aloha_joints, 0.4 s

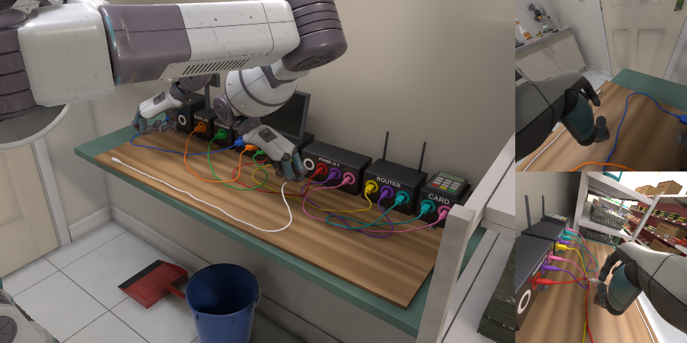R joints 100 25 -127 94 -106 103 4, 637 -242 83, 17 -28 -94, -30 -93 23, 0, tips 26 44 133, 30 68 136, 9 56 78. L joints 97 31 -117 92 -88 102 37, 592 241 95, 15 27 -95, 86 -52 -1, 14, tips 24 -34 133, 26 -83 135, 9 -54 92. Torso joints 557. Base. Camera -224 -839 730, 66 55 -51, 64 -77 0
[1.686, 0.546, -2.044, 1.613, -1.529, 1.779, 0.639, 0.12, 0.024, -0.034, 0.133, 0.026, -0.083, 0.135, 0.009, -0.054, 0.092, 1.741, 0.428, -2.222, 1.638, -1.851, 1.800, 0.076, 0.00, 0.026, 0.044, 0.133, 0.030, 0.068, 0.136, 0.009, 0.056, 0.078, 0.557, 0.000, 0.000, 0.000]

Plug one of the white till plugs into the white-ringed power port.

[1.652, 0.636, -2.003, 1.659, -1.386, 1.747, 0.886, 0.12, 0.023, -0.033, 0.133, 0.025, -0.083, 0.136, 0.009, -0.055, 0.092, 1.731, 0.340, -2.279, 1.589, -1.998, 1.722, -0.081, 0.00, 0.029, 0.067, 0.119, 0.033, 0.046, 0.120, 0.009, 0.056, 0.078, 0.558, 0.000, 0.000, 0.000]
